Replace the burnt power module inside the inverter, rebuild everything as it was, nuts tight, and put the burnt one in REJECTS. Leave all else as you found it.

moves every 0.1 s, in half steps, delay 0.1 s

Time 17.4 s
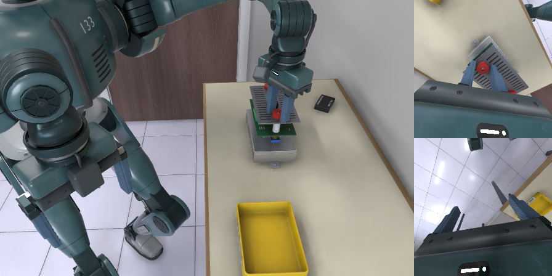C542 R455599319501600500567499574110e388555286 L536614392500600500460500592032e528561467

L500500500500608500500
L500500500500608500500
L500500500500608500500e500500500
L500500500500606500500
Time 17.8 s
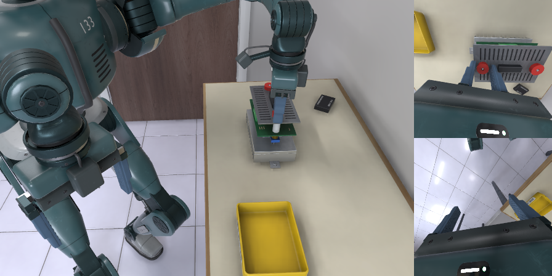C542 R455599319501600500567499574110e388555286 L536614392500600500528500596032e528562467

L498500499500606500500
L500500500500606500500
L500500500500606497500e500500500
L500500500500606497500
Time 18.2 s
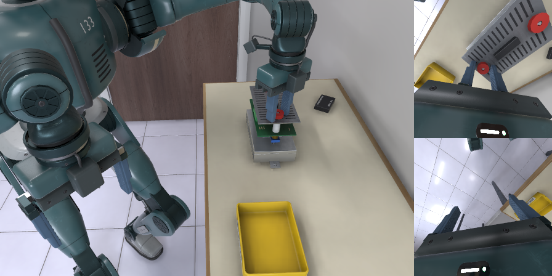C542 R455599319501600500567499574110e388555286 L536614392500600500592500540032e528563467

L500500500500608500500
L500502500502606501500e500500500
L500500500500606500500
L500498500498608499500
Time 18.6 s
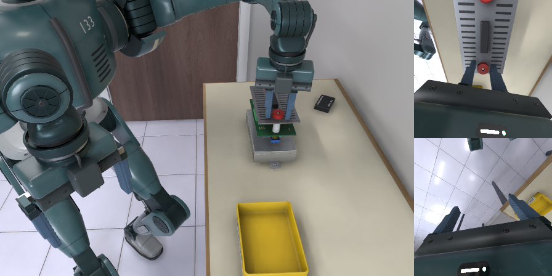C542 R455599319501600500567499574110e388555286 L536614392500600500593500464032e528563467

L500500500500608500500
L500502500501606498500e501500496
L500500500501608498500
L500498500498606499500
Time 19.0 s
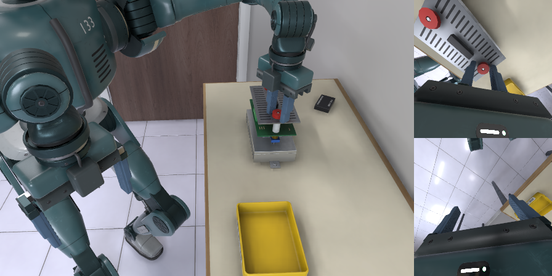C542 R455599319501600500567499574110e388555286 L536614392500600500540500408032e528564467

L500500500500606500500
L500500500500608500500e500500500
L500500500500608500500
L500500500500606500500
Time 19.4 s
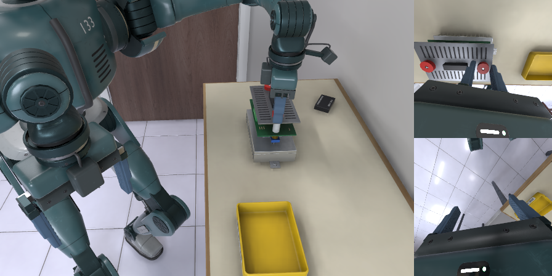C542 R455599319501600500567499574110e388555286 L536613392500600500463500407032e528564467

L500502500500606500500
L500500500500600500500e500500500
L500500500500564500500
hold
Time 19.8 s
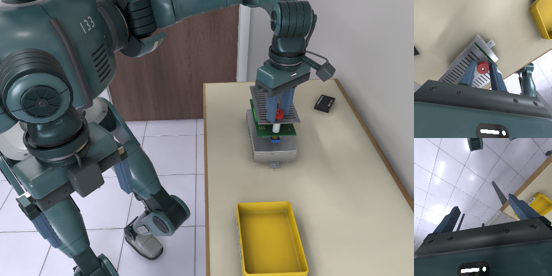C542 R455599319501600500567499574110e388555286 L536614392500600500410500455032e528565467

hold
L500500500500500500500
hold
L500500500500498500486
L500500500500492500500
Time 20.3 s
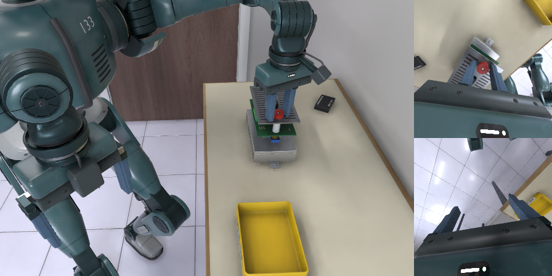C542 R455599319501600500567499574110e388555286 L536614392500600500409500459030e528565467

L500500500500478500500
L500500500500442500500
L500500500500408500500e499494502
L500500500500390500492
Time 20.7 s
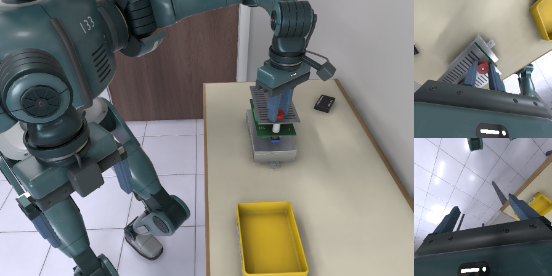C542 R455599319501600500567499574110e388555286 L536614392500600500432500427025e528565467

L500500500500386500500
L500500500500386500500
L500500500500386500500e499492502
L500500500500386500500
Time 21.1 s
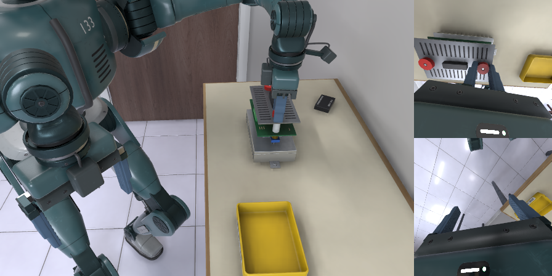C542 R455599319501600500567499574110e388555286 L536614392500600500509500400025e528564467

L500500500500388500500
L500500500500386500500
L500500500500386500500e499492502
L499500502499388502500
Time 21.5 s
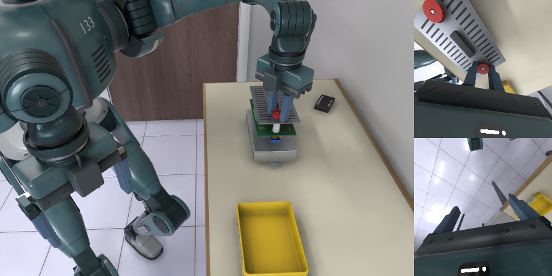C542 R455599319501600500567499574110e388555286 L536614392500600500580500440025e528563467

L499500502499386502500
L499500502500386500500
L499500502500386500500
L500500500499386502500e499494502
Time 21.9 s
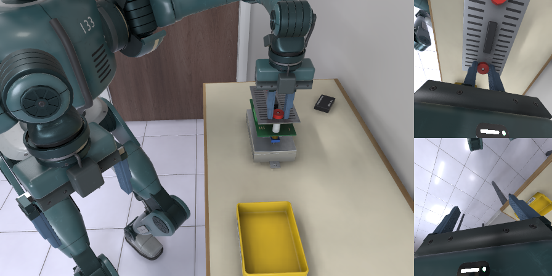C542 R455599319501600500567499574110e388555286 L536614392500600500598500518025e528563467

L499500502499386502500
L499500502499386502500
L499500502500386503500e499496502
L499500502500386503500
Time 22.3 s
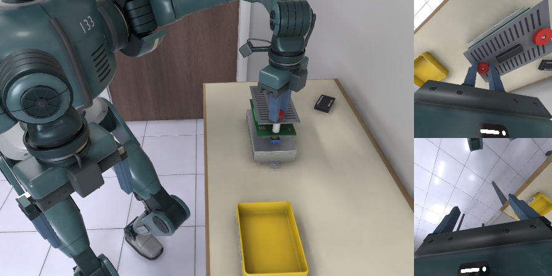C542 R455599319501600500567499574110e388555286 L536613392500600500552500585025e528562467

L499500502499386502500
L499500502499386502500e499494502
L499500502499388502500
L500500500499386502500
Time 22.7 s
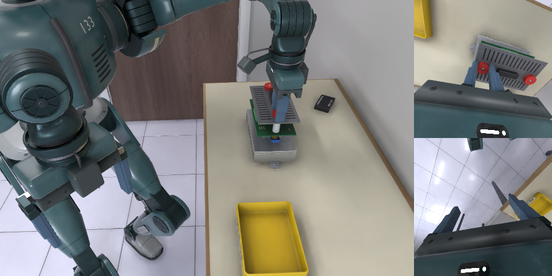C542 R455599319501600500567499574110e388554286 L536613392500600500472500596025e528561467

L500500500500386500500
L499500502500386500500e497492503
L499500502500394500500
L499500502500432500500
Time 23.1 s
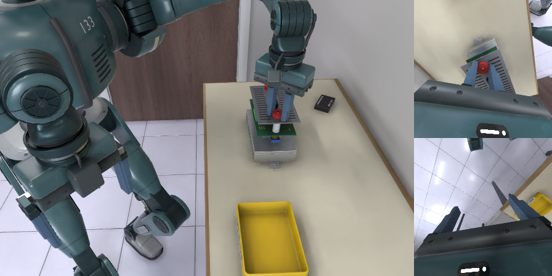C542 R455599319501600500567499574110e388555286 L536613392500600500411500545025e528560467

hold
L500500500500496500500
hold
L500500500500508500510
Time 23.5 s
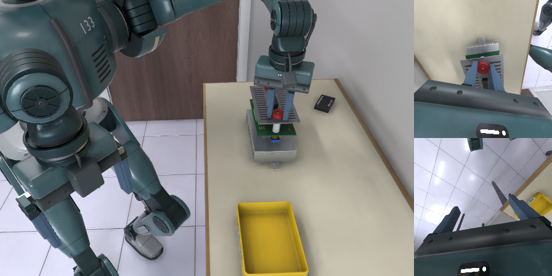C542 R455599319501600500567499574110e388555286 L536613392500600500406500535025e528560467

L499500502500544500507
L499500502500584500500
L500500500500604500500e500500500
L501500498500606500500
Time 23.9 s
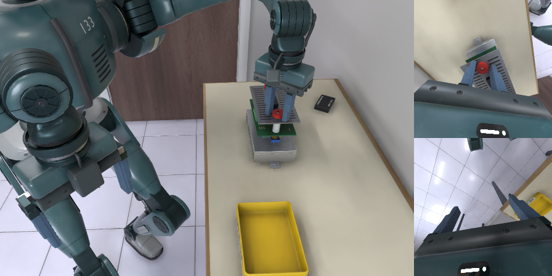C542 R455599319501600500567499574110e388555286 L536614393500600500435500576032e528561467

L501498498498606499500
L500500500500606500500
L500500500501608498500e500498500
L500500500501608498500
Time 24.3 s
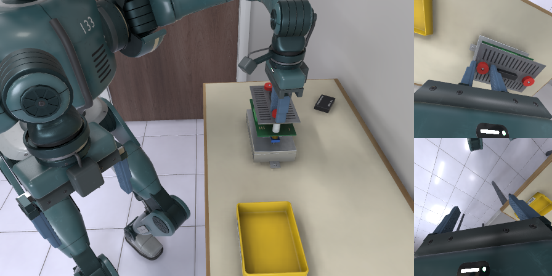C542 R455599319501600500567499574110e388555286 L536613392500600500508500600032e528561467

L500500500500606500500
L500500500500606500500
L500500500500606500500
L500500500500608500500e500498500
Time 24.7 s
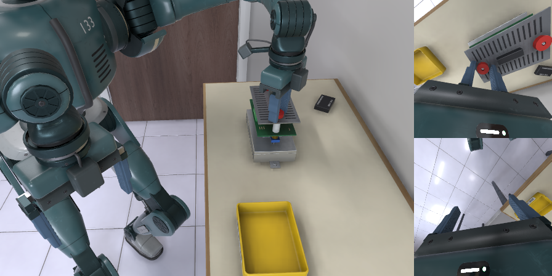C542 R455599319501600500567499574110e388555286 L536613392500600500576500565032e528563467

L500502500500608500500
L500500500500608500500
L499500502501606498500
L500500500501606498500e500500500
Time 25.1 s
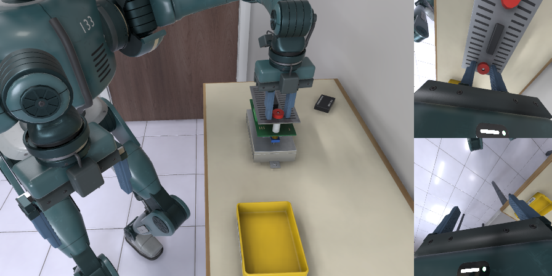C542 R455599319501600500567499574110e388555286 L536613392500600500600500492032e528563467

L500500500500606500500
L500500500500606500500
L500500500500608500500
L500500500500608500500e500500500
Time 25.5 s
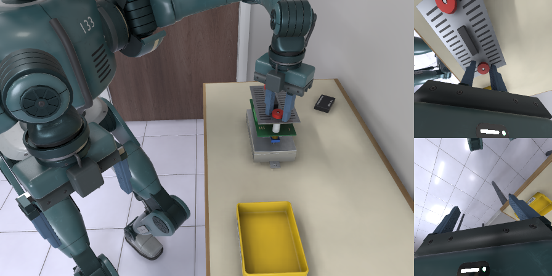C542 R455599319501600500567499574110e388555286 L536613392500600500565500424032e528564467

L501500498500606500500
L500500500498606499500
L500500500498608499500
L502500501501606498500e500498500
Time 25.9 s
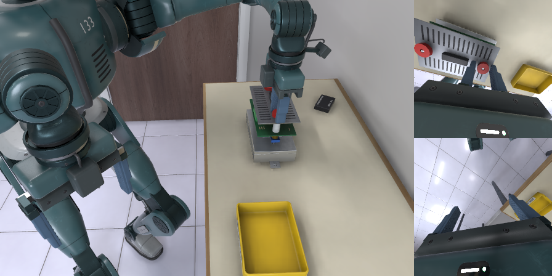C542 R455599319501600500567499574110e388555286 L536613392500600500492500400032e528565467

L500500500501606498500
L500500500500608500500
L500500500500608500500
L500500500500600500500e500500500
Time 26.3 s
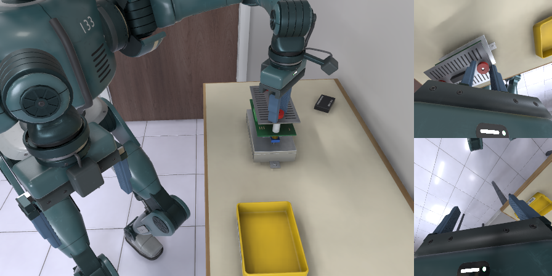C542 R455599319501600500567499574110e388555286 L536613392500600500424500435032e528565467

L500500500500562500500
L500500500500524500500
hold
hold
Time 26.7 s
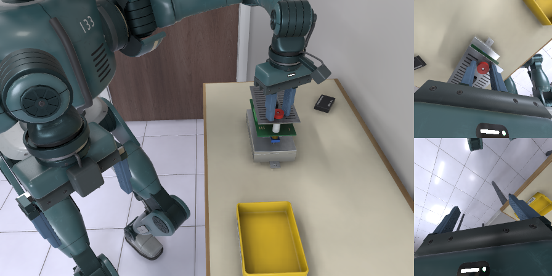C542 R455599319501600500567499574110e388555286 L536613392500600500409500459032e528565467

L500500500500492500487
L500500500500476500500
L500500500500442500500
L500498500500408500500
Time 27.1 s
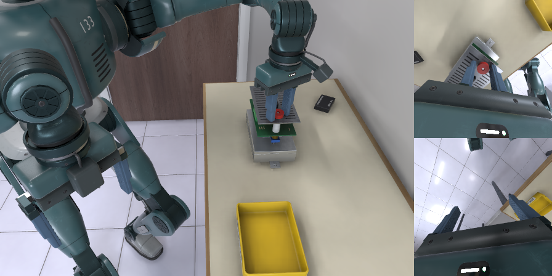C542 R455599319501600500567499574110e388555286 L536613392500600500419500441032e528565467

L500500500500390500500e499494502
L500500500500386500500
L500500500500386500500
L500500500499384502492e499494502
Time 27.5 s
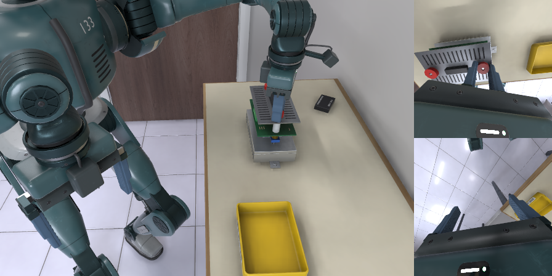C542 R455599319501600500567499574110e388555286 L536613392500600500488500401024e528564467

L500500500499386502500
L500500500500386500500
L500500500500388500500
L500500500500388500500e499492502
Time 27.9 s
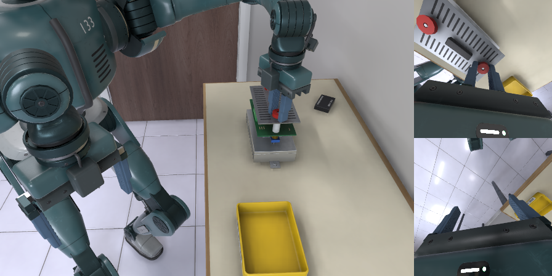C542 R455599319501600500567499574110e388555286 L536613392500600500565500424024e528564467

L499500502500386500500
L499500502499384502500
L499500502499386502500
L499500502500388500500e499494502
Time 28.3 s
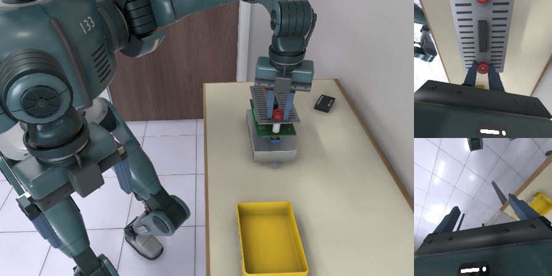C542 R455599319501600500567499574110e388555286 L536613392500600500600500498024e528563467

L499500502500386500500
L499500502500386500500
L499500502500386500500
L499500502500386503500e499494502
